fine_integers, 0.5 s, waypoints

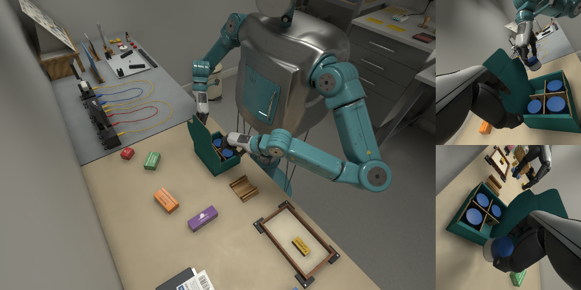R 354 -112 137, 24 -10 -96, 35 94 -1, 28, tips 15 17 125, 16 75 125, 6 45 63. L 349 111 165, 8 -35 -93, -53 78 -33, 30, tips 15 -16 124, 15 -78 125, 6 -43 74. Base. Camera 710 560 835, -37 -55 -74, -83 56 0
35401,-11242,13681,5112,28335,-809,2803,1538,1735,12463,1554,7549,12507,634,4527,6252,34909,11063,16514,8746,-29394,5644,2956,1510,-1582,12420,1497,-7767,12535,610,-4309,7367,0,0,0

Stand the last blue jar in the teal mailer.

36688,-3446,12150,9209,27425,-1245,1295,1529,2857,12245,1652,6428,12326,635,4536,6255,40646,12683,23304,7285,-26362,10076,2972,1578,-1545,12421,1499,-7785,12536,611,-4316,7432,-2,-5,0
